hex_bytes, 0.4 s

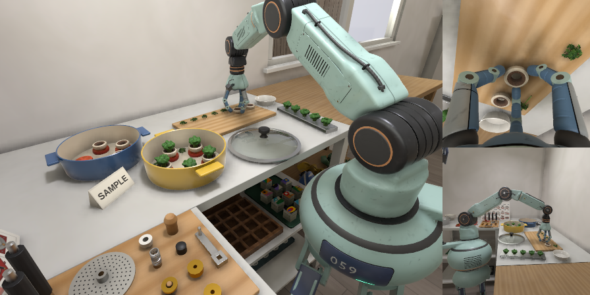R 55 358 993, 0 100 0, -58 0 81, 45, tips 0 -31 147, 26 15 147, -26 15 147. Base. Camera 395, -2 48 88, 100 4 0

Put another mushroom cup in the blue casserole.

802800823800800800D3D8008547E57957C37D985A7CD7DB800800800
